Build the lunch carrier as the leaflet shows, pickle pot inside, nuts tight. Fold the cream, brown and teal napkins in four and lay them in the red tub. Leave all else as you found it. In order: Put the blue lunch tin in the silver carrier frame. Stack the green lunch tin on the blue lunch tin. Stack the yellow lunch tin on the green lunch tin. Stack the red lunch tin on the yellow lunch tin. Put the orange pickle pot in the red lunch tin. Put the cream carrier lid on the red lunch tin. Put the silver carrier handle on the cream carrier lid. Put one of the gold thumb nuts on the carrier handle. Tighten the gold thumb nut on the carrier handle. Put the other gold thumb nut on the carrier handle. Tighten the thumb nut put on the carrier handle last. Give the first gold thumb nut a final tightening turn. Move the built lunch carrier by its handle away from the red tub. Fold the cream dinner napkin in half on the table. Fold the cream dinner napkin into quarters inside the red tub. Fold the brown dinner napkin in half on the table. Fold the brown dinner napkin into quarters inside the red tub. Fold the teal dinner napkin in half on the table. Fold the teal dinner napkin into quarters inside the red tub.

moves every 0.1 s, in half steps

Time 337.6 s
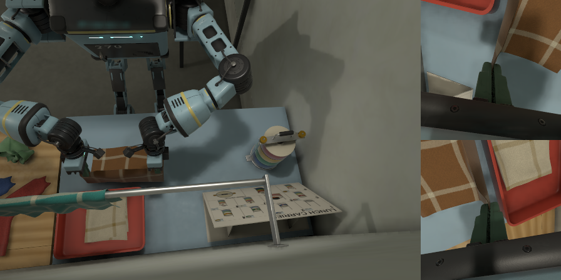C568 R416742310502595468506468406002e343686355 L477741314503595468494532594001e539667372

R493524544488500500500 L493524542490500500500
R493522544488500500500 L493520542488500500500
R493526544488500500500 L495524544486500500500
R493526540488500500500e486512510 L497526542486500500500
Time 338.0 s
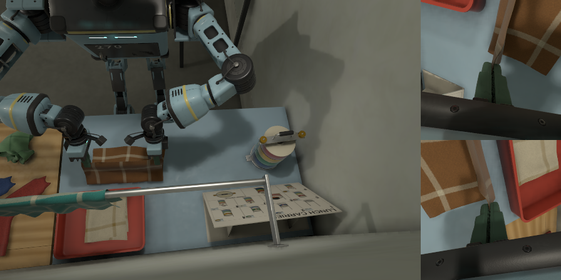C568 R414748321503591458506458410002e337690357 L476747324503591458494542590001e542668373

R497530538486500500500e490514508 L497528538486500500500
R497532534486502500500 L497532536486500498500
R497534532486502500500 L497532532486500498500
R497534530486500500500 L497534530486500500500
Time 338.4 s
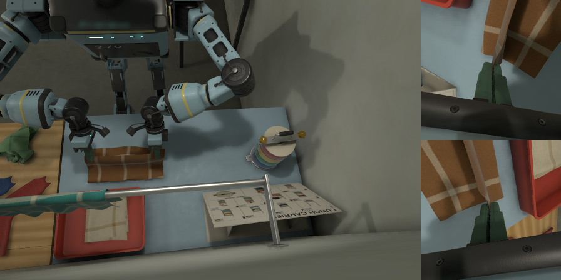C568 R413755328503586448506448415002e336694359 L475754332504586448494552585001e542673373

R497534526486500500500 L497534526486500500500
R499534524486500500500 L499534524488500500500
R499534522488500500500 L499532522488500500500
R500532518490500500500 L499530520488500500500e488524494
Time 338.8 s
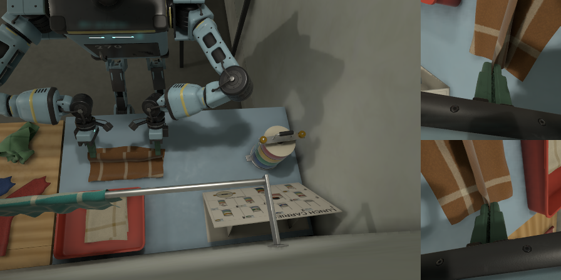C568 R413761333504581441505441419002e336701361 L475760337504581441495559581001e542680372

R500528514490500500500 L500528516490500498500e488524494
R498526512492500500500 L500526512492500498500e492526496
R498520510494500500500 L500520510494500500500
R500514508496500500500 L500514506
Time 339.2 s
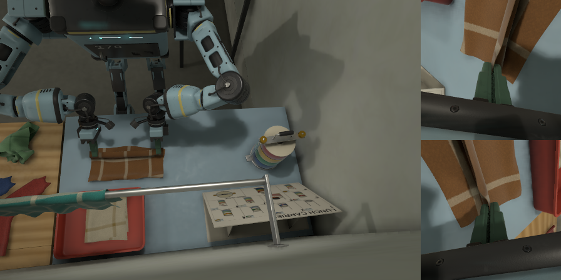C568 R413767336504577436505436423002e336706362 L475766340504577436495564577001e540685371

R500506504 L500508504498500500500
hold
R500502500
hold
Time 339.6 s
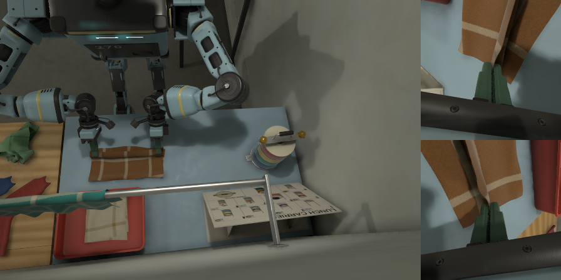C568 R413768336504577436505436423002e336706362 L475767340504577436495564576001e540687371

hold
hold
R500492494502500500500 L500492492504500500500
R500484486506500500500 L502484486506500500500
R501476478510500500500 L503476480510500500500
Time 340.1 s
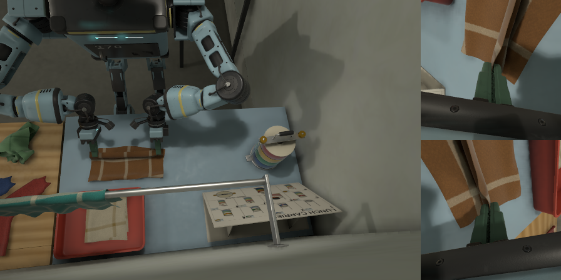C568 R413766335504578438505438422002e336705362 L475765338504578438495563578001e540684371

R501470474512500500500e498462490 L501472474512500500500
R501466470514500500500e500460490 L501468468514500500500
R503466468514500500500 L503468466514500500500
R503470464514500500500 L503470462512500500500
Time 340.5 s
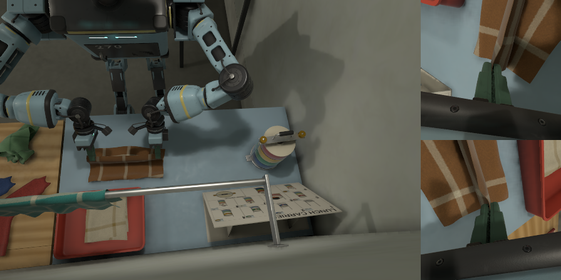C568 R413759329504584446505446416002e336697360 L475759332504584446495554584001e541677372

R503470462512500500500 L503472460512500500500
R503470462512500500500 L503472458512502500500
R503472462510502500500 L501472458512502500500e494474500
R503474462510502500500 L501474460510502502500e494476500
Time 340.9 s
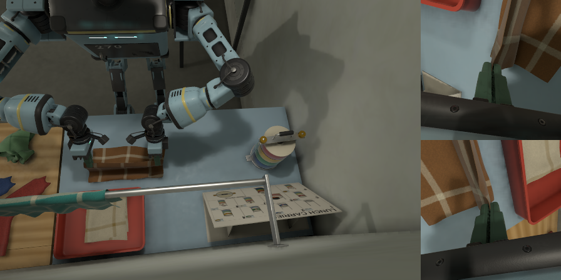C568 R414753320503588454505453412002e337692358 L476752323503589454495546588001e541671372

R503478468510502500500 L501478466508502502500
R500488484 L501490480
R500500498 L500500496
R498514514494500500500 L500512514496502498500
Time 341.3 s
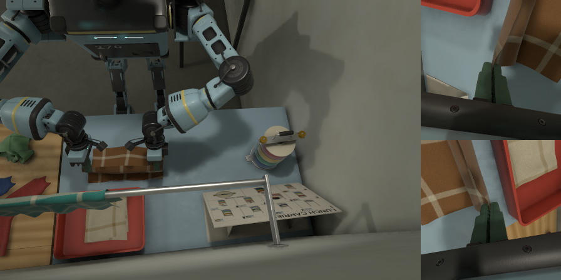C568 R414751316502590457504457410002e339690357 L476750318502590457495543590001e540670372

R497522526490502500500 L499520524492502498500
R497524530490502500500 L499526530490500500500
R499526530490500500500 L499526530488500500500
R499528530488500500500 L499528530488500500500
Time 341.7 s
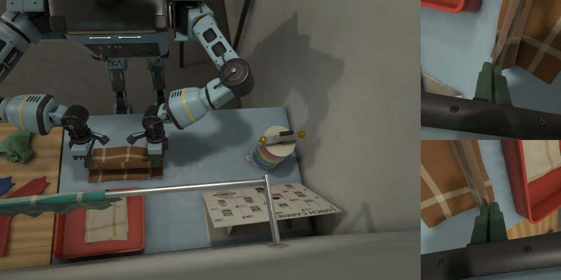C568 R414756322503587451504451413002e337694358 L476755324502587450497550587001e541673372

R497528530488500500500 L499528530488498500500
R497528528488500500500e498520506 L499528530488498500500
R497528528488500500500e500518504 L497526530488500500500
R497526528488498500500 L497526530490500500500
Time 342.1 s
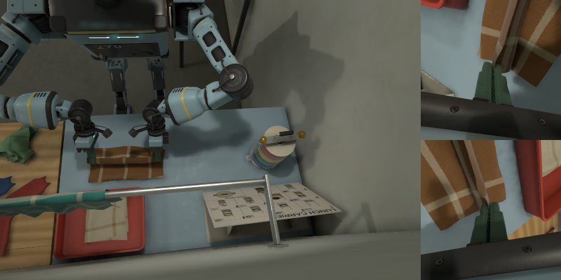C568 R413762328503582443504443418002e336699360 L475761331503582443496557582001e542679372

R497526526490498502500 L497524528490498500500e492522496
R499522524490500500500 L499520526490498500500
R499518520490500500500 L499518526490498500500
R499518520492498500500 L499518526492498500500
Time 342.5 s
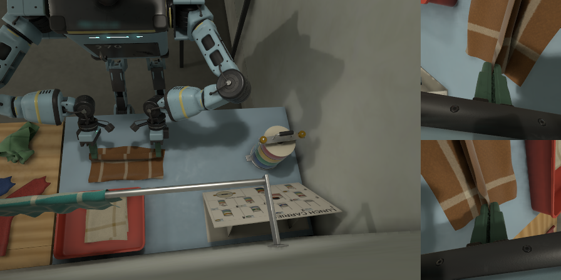C568 R413766334504577437504437423002e337704361 L475765337504577437495563577001e540684371

R497516520492498500500 L497514524492498498500
R498512516 L498512518494500498500
R500508510496500500500 L500508512496500500500
R502504506 L502504506
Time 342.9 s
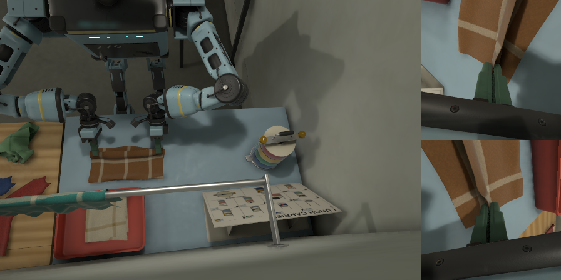C568 R413769337505575434505433426002e337707362 L474768341504575433495567574001e539689371

R500502502
hold
hold
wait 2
R500492492504500500500 L500494492504500500500
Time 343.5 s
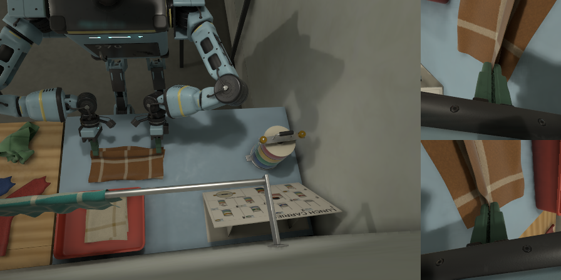C568 R413769337505574433505433426002e337707362 L475768341504574433495567574001e539689371

R500484484508500500500 L500484482508500500500
R501474476512502500500 L503474472512502500500
R503468472514502500500 L503468466514502500500
R503462466516502500500 L501464460516502500500e506450502
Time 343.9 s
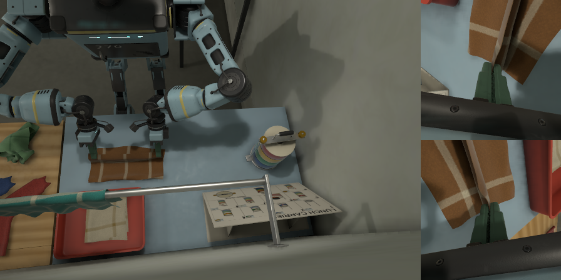C568 R413763332504581441504441419002e336702361 L475762335504581441496559580001e541682372

R501464464516502500500 L501464458516504500500e502450502
R501464464516504500500 L501464454514504500500
R503466464514504500500 L501466452514504500500
R505466462514504500500 L503466450514506500500
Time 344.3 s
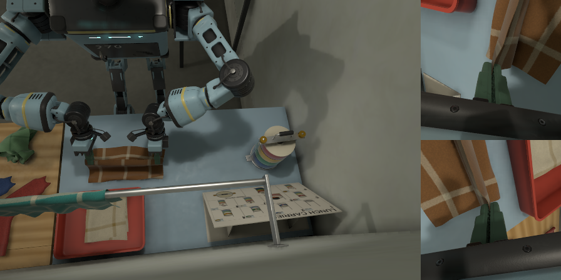C568 R414756324502587450502450413002e337695359 L476755325502587450498550587001e541673372

R503466462514506500500e510470488 L503468450514506500500
R503466462514506500500e512470488 L503468450514504500500
R503466462514504498500e512476490 L503468452514504500500
R503468466514504498500e514478490 L501468454514506500500
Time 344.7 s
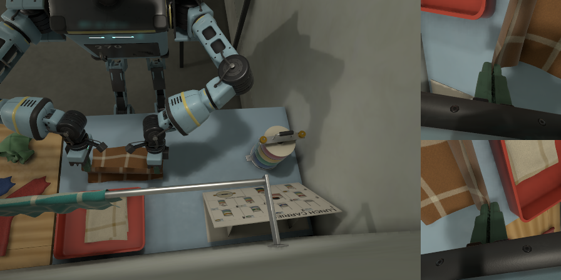C568 R414748315500592460499460408002e340689356 L476747314500592460501540592001e539668372

R503472472510504500500 L501474460512506500500
R502486484504504500500 L503486478
R500504500 L502504498500502500500
R498518516496500500500 L500518514494502500500
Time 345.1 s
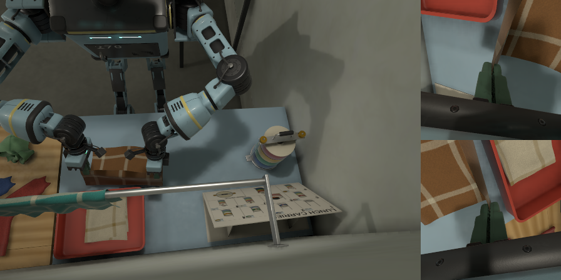C568 R415746313499593463497463407002e342687355 L477746310498593463503537593001e538668371

R497528526490500502500 L497526526490500500500
R497532530488502502500 L497530530488500500500
R497530530488500500500 L499532530488500500500e506506502
R497532530488500500500 L499532532488500500500e508510502
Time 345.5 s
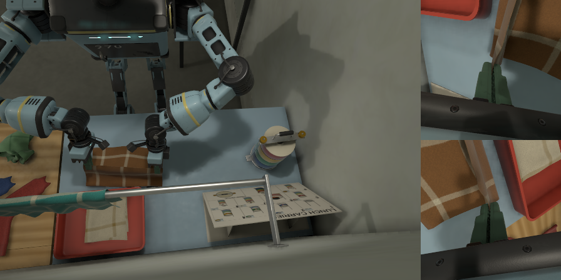C568 R414753319499589454497454411002e340691356 L476752316499589454503546589001e540670372

R497534532488500502500 L497530532488500500500e510518502
R497534532486500502500 L499534532486500502500e510526502
R499532530484500502500 L499532532484500502500
R497534532486502502500 L499534534486500500500
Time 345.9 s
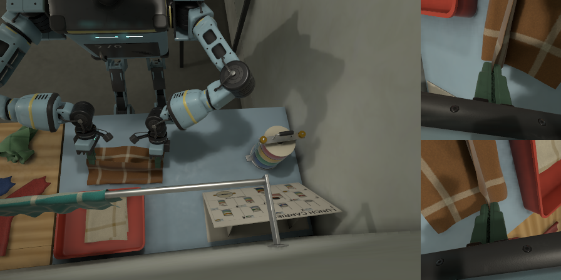C568 R414760327498584445497445416002e339697358 L476760324498584445503555584001e542675372

R497530532486502502500 L497530532486500500500
R499528530486498500500 L497526530486498502500
R499526526488498500500 L499524530488498502500
R497518520490498500500 L499518528490498500500
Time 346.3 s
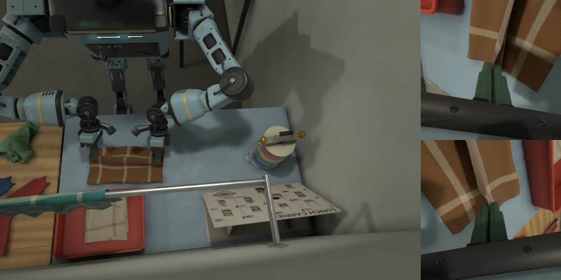C568 R413766333499578438498438422002e340703359 L475765331498578438502562578001e543682373

R498514516492496502500 L499514526492496500500
R498512514492496502500 L497512526492494500500
R500512516494496500500 L499512526492494500500
R500510514494494500500 L499510524494496498500
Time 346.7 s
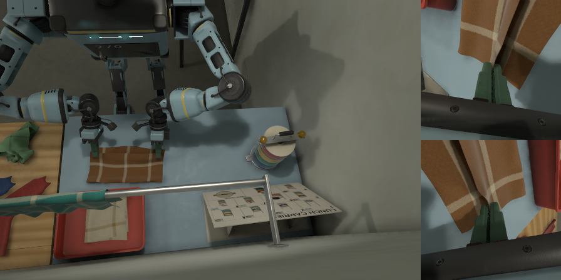C568 R413769336501575433500433425002e339706360 L475768336501574433499567574001e542688373

R498510514492494500500 L499510522494496498500e492516496
R498508512e502506500 L499508520494496500500e490512496
R500506508496498500500 L500506514
R500502502 L500502506498498500500
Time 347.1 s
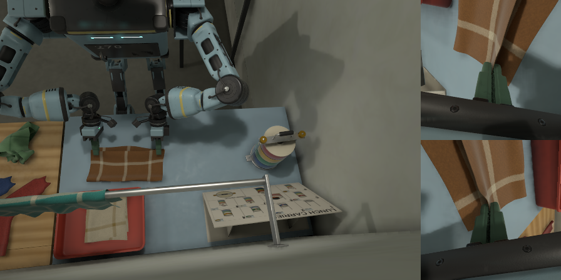C568 R413770338503572431502431428002e339707361 L475769340502572431498569572001e540691372

hold
hold
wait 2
R500500502500502500500 L500500500500502500500
R500500506 L500500500500504500500
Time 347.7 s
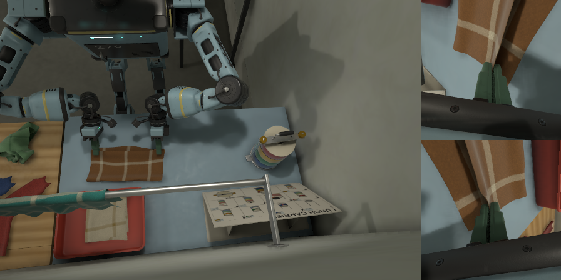C568 R412770338502572431502431428002e339708361 L475769340502572431498569572001e540691372

R500500508500504500500 L500500500500504500500
R500500510500506500510 L500500500500504500510
R500500508500504502506 L500500500500504500506
R500498506500502502505 L500498500500504500506
